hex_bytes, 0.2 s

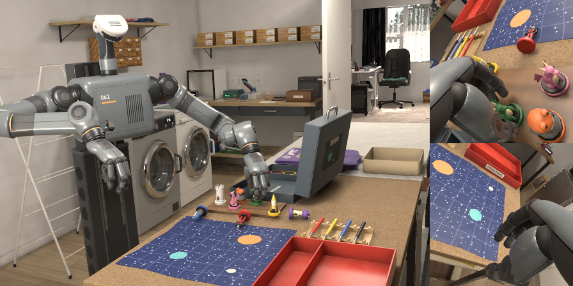R -295 365 1302, 0 100 -1, 75 0 -67, 34, tips 17 21 124, 26 72 125, 6 72 125, -13 40 67. L 111 495 1583, 1 100 1, -33 0 94, 39, tips 17 -19 124, 26 -74 124, 6 -74 124, -13 -40 67. Base. Camera 546, -1 19 98, 100 5 0

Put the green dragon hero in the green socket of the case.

800800800800800800A51800800800800800800800800800800800800800800800800800800AB18017DE7FF7FC82180080082180180080180D800800800
